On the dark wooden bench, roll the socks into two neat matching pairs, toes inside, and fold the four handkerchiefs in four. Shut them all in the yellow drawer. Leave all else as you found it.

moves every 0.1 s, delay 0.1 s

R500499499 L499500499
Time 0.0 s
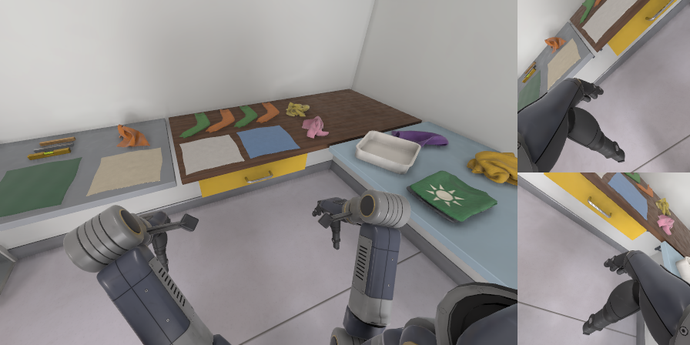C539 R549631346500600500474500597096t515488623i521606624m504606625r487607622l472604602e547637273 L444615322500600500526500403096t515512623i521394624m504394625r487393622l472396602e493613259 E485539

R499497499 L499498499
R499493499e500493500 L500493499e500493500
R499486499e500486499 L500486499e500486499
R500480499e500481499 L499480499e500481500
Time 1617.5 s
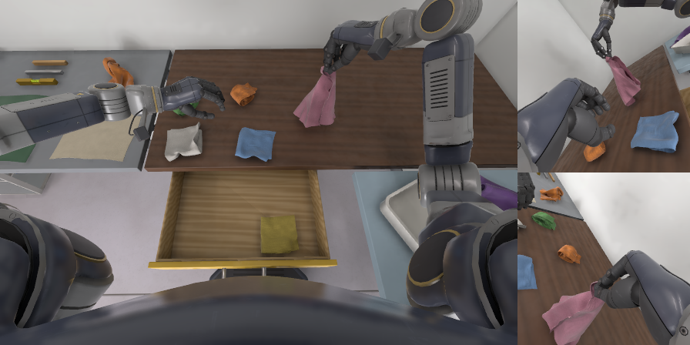C563 R546591372485597518437476574000t517542625i522549625m508552627r487547621l472549609e594598291 L470610355556580522425560471024t515473624i521434625m504433625r488433621l473432609e380552282 E500563

R514514496499500499500 L504501499499500501500
R515514496 L504501499500500501500
R516514496499500499500 L504502499500500501500
R516514496 L504502499500500501500
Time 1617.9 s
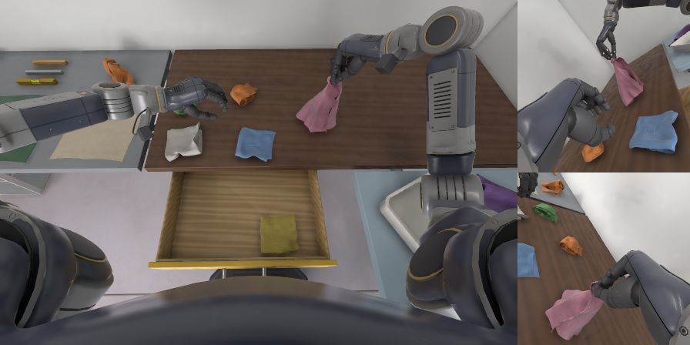C563 R553597370486598517437478574000t517542625i522549625m508552627r487547621l472549609e595601286 L472611355554581521424558471024t515473624i521434625m504433625r488433621l473432609e381552284 E500563

R517514496499500499500 L504502499500500501500
R517515496 L505502499499500502500
R517515496499500499500 L505502499
R517514496499500499500 L505501499500500501500
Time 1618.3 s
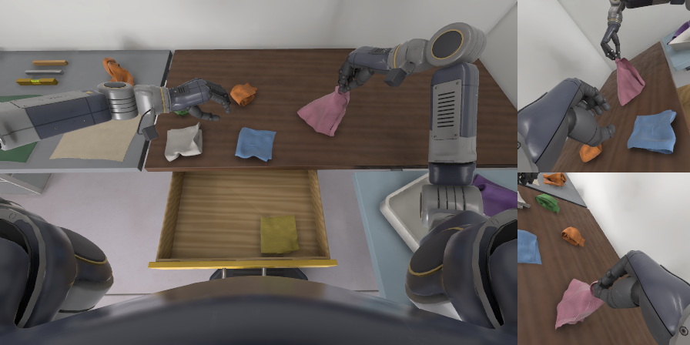C563 R560604369487598515436480575000t517542625i522549625m508552627r487547621l472549609e596604282 L474612355553582520423557470024t515473624i521434625m504433625r488433621l473432609e382551286 E500563

R516514496498500499500 L505501499500500502500
R516514496 L505501499
R516515496499500498500 L505502499499500502500
R516515497499500498500 L505502499499500502500
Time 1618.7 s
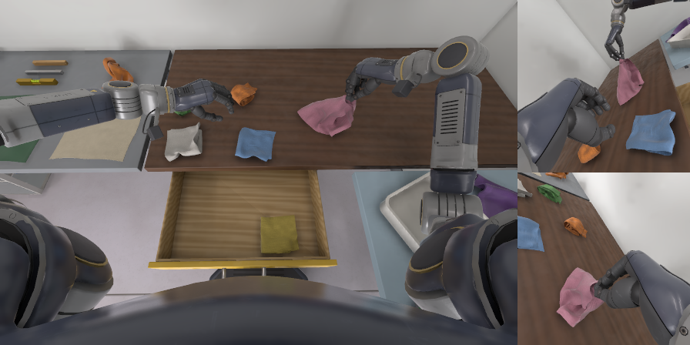C563 R568611368489598513436483575000t517542625i522549625m508552627r487547621l472549609e596606278 L476613355551584520422554470024t515473624i521434625m504433625r488433621l473432609e383550288 E500563

R516514497498500498500 L505501499499500502500
R516513497 L505501499499500502500
R515513497499500499500 L505501499500500502500
R514513497498500499500 L506501499500500502500
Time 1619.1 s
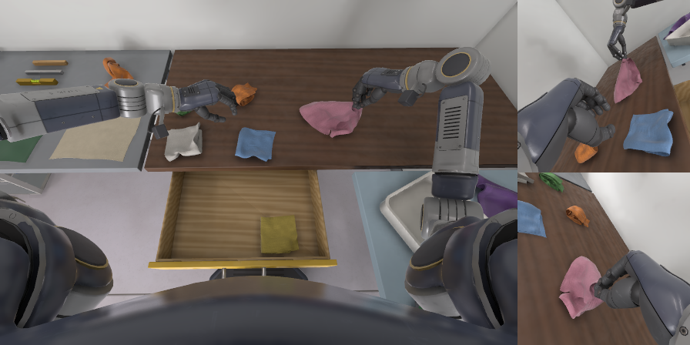C563 R575617367491599511436486575000t517542625i522549625m508552627r487547621l472549609e596607276 L478614355548586519420551469024t515473624i521434625m504433625r488433621l473432609e384548290 E500563

R514512497498500498500 L506501499
R515511497 L505501500499500501500
R514511497499500499500e504499496 L505500499499500502500
R513510497499500499500 L505500499
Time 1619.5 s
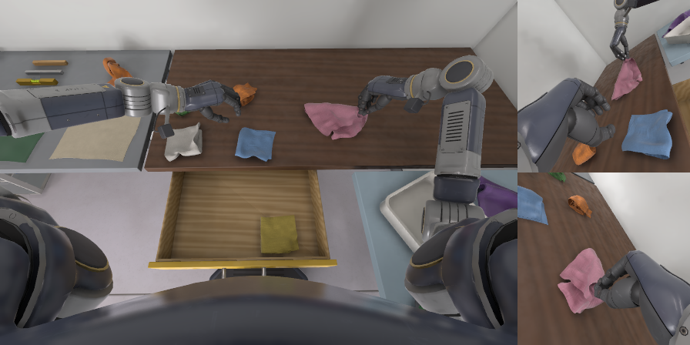C563 R581623366492599508436489576000t517542625i522549625m508552627r487547621l472549609e597607274 L480614355546587518419549468024t515473624i521434625m504433625r488433621l473432609e386547292 E500563

R513509497499500499500 L505500499500500501500
R512509497 L505499499500500501500
R511509497 L505499499500500502500
R511509497 L505499499
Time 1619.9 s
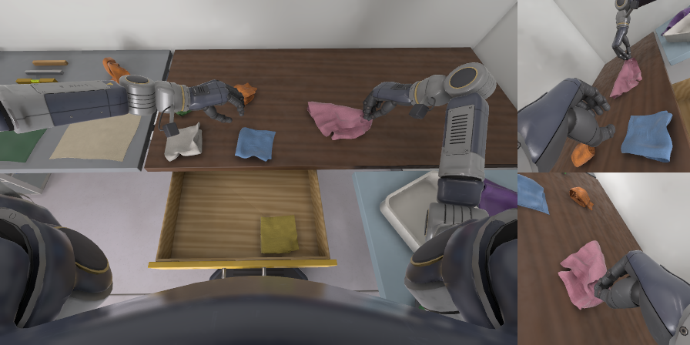C563 R586627365493599507435490576000t517542625i522549625m508552627r487547621l472549609e598607273 L482614355544588518418547468024t515473624i521434625m504433625r488433621l473432609e388545294 E500563

R511508497 L505499499499500501500
R510507497 L504500499
R509506497 L504500499
R509505498 L505499499500500501500
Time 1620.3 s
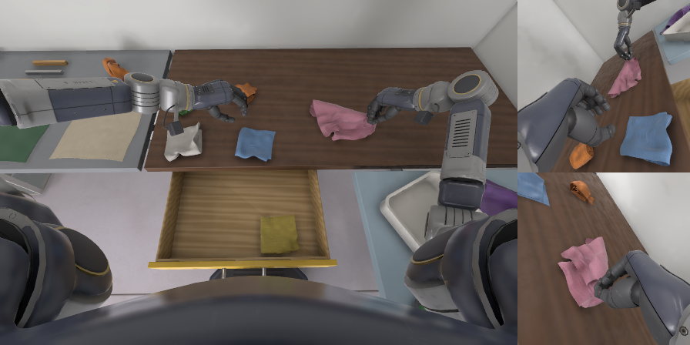C563 R591631364493599507436490576000t517542625i522549625m508552627r487547621l472549609e598608272 L484615355543589517417546468024t515473624i521434625m504433625r488433621l473432609e389544296 E500563

R508505498 L505499498
R508505498 L504499499
R507505498 L504499499
R507504498 L503499499500500501500
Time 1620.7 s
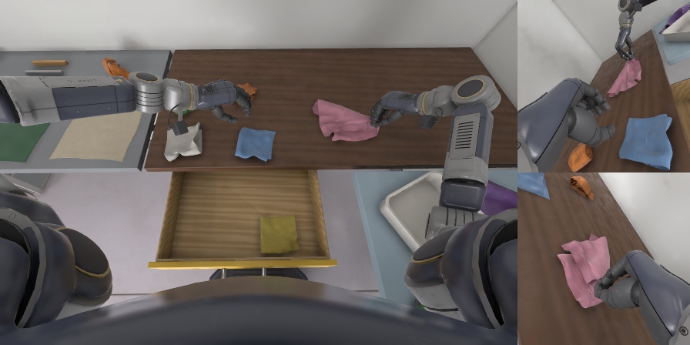C563 R595634363493599507435490576000t517542625i522549625m508552627r487547621l472549609e598608271 L486614355542589517417545468024t515473624i521434625m504433625r488433621l473432609e391543297 E500563

R507504498 L503499499
R507504498 L503499499
R506504498 L503500499
R506504498 L504500499500500501500
